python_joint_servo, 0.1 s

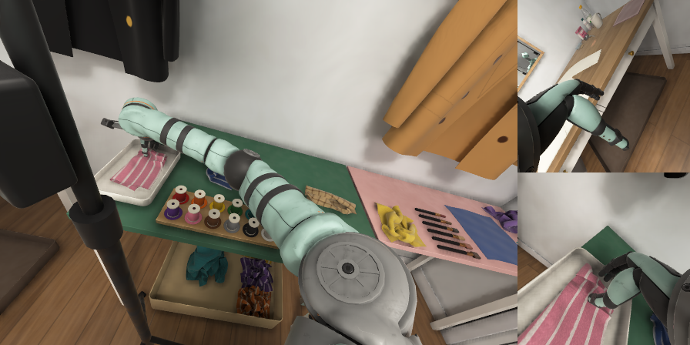R joints 76 48 -42 57 60 -95 111, 742 -375 42, 11 7 -99, 53 -85 -1, 36, tips 13 15 104, 18 64 105, 3 64 105. L joints 90 63 -56 95 87 -97 90, 666 221 168, 0 0 -100, -99 -16 0, 81, tips 13 10 103, 18 -89 104, 3 -89 105. Torso joints 113. Base. Head -55 30. Camera 212 -74 501, 31 -71 -63, -78 -57 26
right.servo_j([1.331, 0.838, -0.729, 1.002, 1.052, -1.651, 1.930])
right.gripper.move(0.036)
right.move_thumb(0.013, 0.015, 0.104)
right.move_index(0.018, 0.064, 0.105)
right.move_middle(0.003, 0.064, 0.105)
left.servo_j([1.568, 1.100, -0.969, 1.655, 1.522, -1.693, 1.573])
left.gripper.move(0.081)
left.move_thumb(0.013, 0.010, 0.103)
left.move_index(0.018, -0.089, 0.104)
left.move_middle(0.003, -0.089, 0.105)
torso.move(0.113)
base.move(0.000, 0.000, 0.000)
head.move(-0.961, 0.522)

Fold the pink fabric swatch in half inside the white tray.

right.servo_j([1.344, 0.848, -0.716, 1.024, 1.077, -1.707, 1.939])
right.move_index(0.018, 0.064, 0.106)
